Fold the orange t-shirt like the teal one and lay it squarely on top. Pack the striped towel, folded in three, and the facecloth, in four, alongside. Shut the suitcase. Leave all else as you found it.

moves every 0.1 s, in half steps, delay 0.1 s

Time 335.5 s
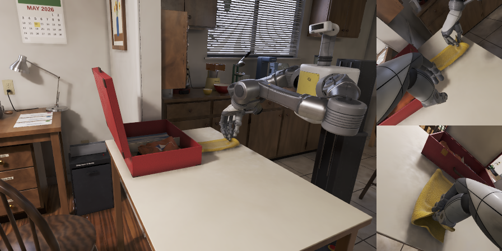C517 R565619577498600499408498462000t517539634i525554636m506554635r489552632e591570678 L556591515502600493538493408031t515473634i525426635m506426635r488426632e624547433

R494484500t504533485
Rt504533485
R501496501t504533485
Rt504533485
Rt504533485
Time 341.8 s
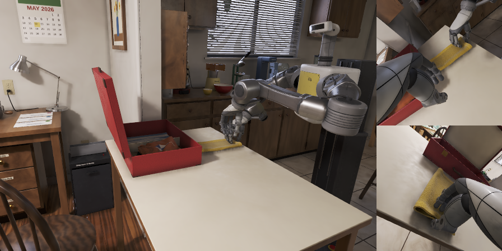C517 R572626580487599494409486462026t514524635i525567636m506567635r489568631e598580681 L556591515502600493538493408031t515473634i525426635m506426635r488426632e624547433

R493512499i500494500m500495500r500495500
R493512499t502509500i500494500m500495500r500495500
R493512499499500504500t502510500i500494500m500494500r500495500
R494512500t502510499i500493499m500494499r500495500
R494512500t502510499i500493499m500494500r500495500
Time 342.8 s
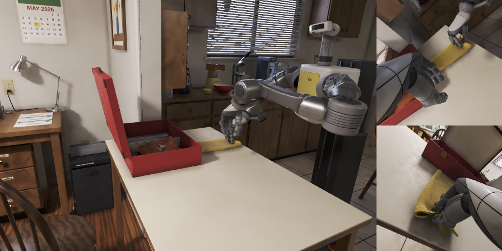C517 R569626579485599494409484462003t516534636i525553635m507554636r489553631e597580681 L556591515502600493538493408031t515473634i525426635m506426635r488426632e624547433

Rt505537484i494483492m499489495
R500510503t505536485
Rt505537484i494484492
Rt505537484
Rt505537484
R500508503500500500500t505537484
R496502502501500499500t505537484m499489494
R492494500501500496500t505537484
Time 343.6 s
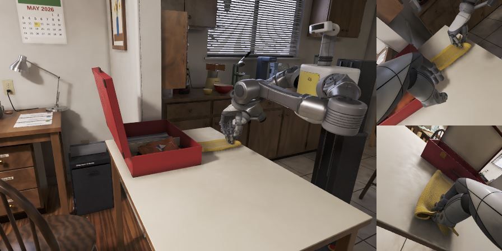C517 R569626578484598493409483463000t516536635i526551635m507554636r489551631e597580680 L556591515502600493538493408031t515473634i525426635m506426635r488426632e624547433

R489484497503500494500t505536484
R487474496504500493500t505536484
R489470495503500491500t505536484
R489470495501500493500t505536484
R489472497503500494500t505536484e481468493
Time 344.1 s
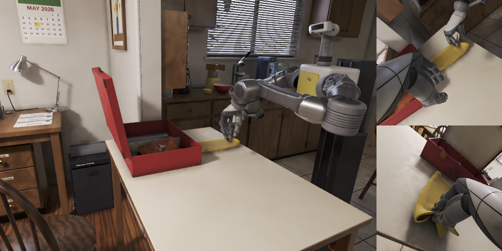C517 R566622577490599496408489462000t516537635i526551635m507554636r489551631e594575679 L556591515502600493538493408031t515473634i525426635m506426635r488426632e624547433

R493478499503500494500t505536484e483470492
R497486500t505536484
Rt505536484
Rt505536484
Rt505536484
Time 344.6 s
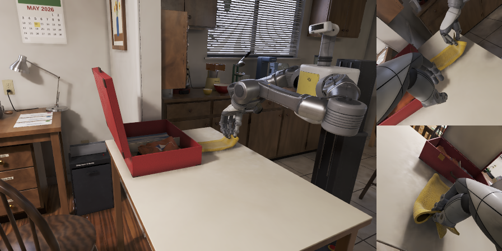C517 R564617577494600497408493462000t516537635i526551635m507554636r489551631e590570677 L556591515502600493538493408031t515473634i525426635m506426635r488426632e624547433

R500498500t505536484
R496492499503500497500t505536484
R490486496503500494500t505536484
R484482493503500491500t505536484
R483480492504500490500t505536484
R480480492504500490500t505536484
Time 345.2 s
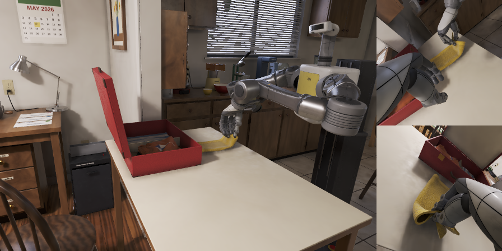C517 R562615576498600499408497462000t516537635i526551635m507553636r489551631e588567676 L556591515502600493538493408031t515473634i525426635m506426635r488426632e624547433

R479480491504500490500t505536485
R477482489505500489500t505536485
R474486489505500489500t505536484
R470490488504500490500t505536484
R466492487503500491500t505536484
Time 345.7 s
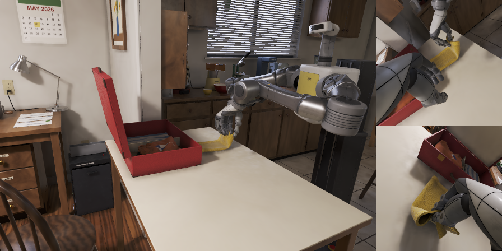C517 R556611573508600504408509462000t516537635i526551635m507553636r489551631e584560671 L556591515502600493538493408031t515473634i525426635m506426635r488426632e624547433

R464492485504500490500t505536484
R461494485504500490500t505536484e484476468
R463496484503500491500t505536484
R464500485503500491500t505536484
R463502487504500493500t505536484m499489495
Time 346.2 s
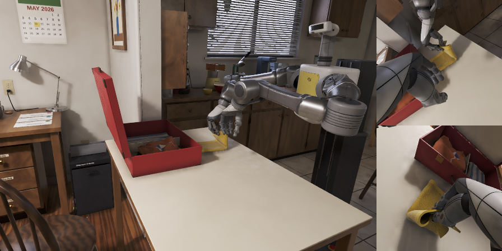C517 R546610569518598507409519463000t516537635i526551635m506553635r489551631e580554663 L556591515502600493538493408031t515473634i525426635m506426635r488426632e624547433

R463508487504500493500t505536484
R463510487503500494500t505536484
R466512487503500494500t505536484
R470514488503500494500t505536484
R474514489501502496500t505536484
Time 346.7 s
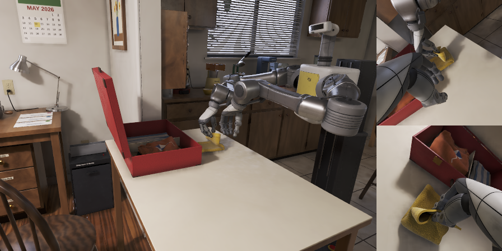C517 R536612565525596511411527463000t516537635i526551635m506553636r489551631e577553654 L556591515502600493538493408031t515473634i525426635m506426635r488426632e624547433

R476514491501500496500t505536484
R477514492t505536484
R481514493501500499500t505536484
R483514495500502497500t505537484
R486514495500500497500t505537484
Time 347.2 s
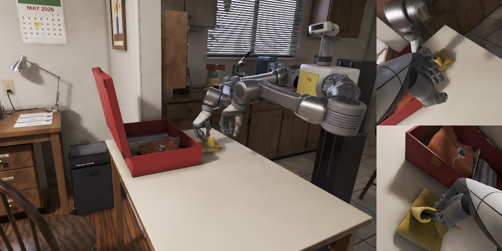C517 R530617562529595512412532464000t516537635i526551635m506553636r489551631e576555646 L556591515502600493538493408031t515473634i525426635m506426635r488426632e624547433

R487514496501500499500t505537484
R490514496t505537484
R493512496500500500500t505537484
R496506499t505537484
R499500501500500500500t505537484
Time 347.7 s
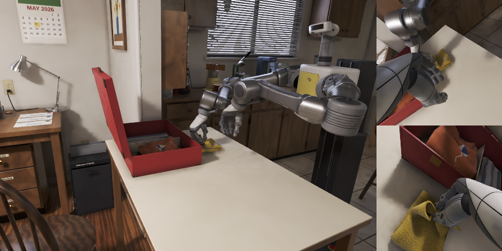C517 R526621560531594513413534464000t516537635i526551635m506553636r489551631e576556642 L556591515502600493538493408031t515473634i525426635m506426635r488426632e624547433

Rt505537484
Rt505537484m499489494
Rt505536484
Rt503526490i497493497m501497497r500506501
Rt500506497i499509501m502509500r500512501
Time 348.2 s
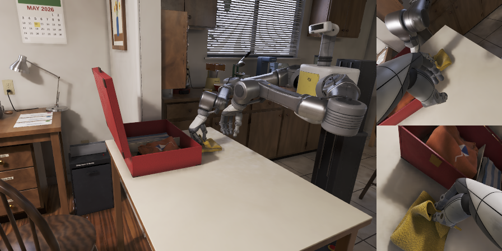C517 R526621560531594513413534464000t516537635i526551635m503552635r489551631e576556641 L556591515502600493538493408031t515473634i525426635m506426635r488426632e624547433

Rt499492499i500521501m502520500r500518501
Rt498488499i500519500m501518500r500517499
Rt498487500i499517499m501514500r500511499
Rt499495500i499506499m501510500r500504499
Ri500501500m500507500r500504500
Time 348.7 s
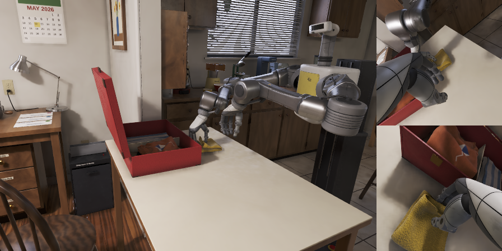C517 R526621560531594513413534464030t515527634i525575635m507572635r489572631e576557641 L556591515502600493538493408031t515473634i525426635m506426635r488426632e624547433

Ri500498500
Rr500501500
Ri500499500m500504501
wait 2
R501496501
R499494501499500501500
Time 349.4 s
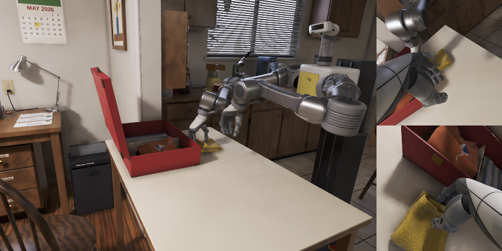C517 R526621560531594513413534464031t515527634i525574635m507576635r489575631e576557641 L556591515502600493538493408031t515473634i525426635m506426635r488426632e624547433

R497490500497500503500m500501500
R497488500499500504500m500500501
R499488501499500504500
R500486500497500506500m500498500
R500480500497500506500m500497499
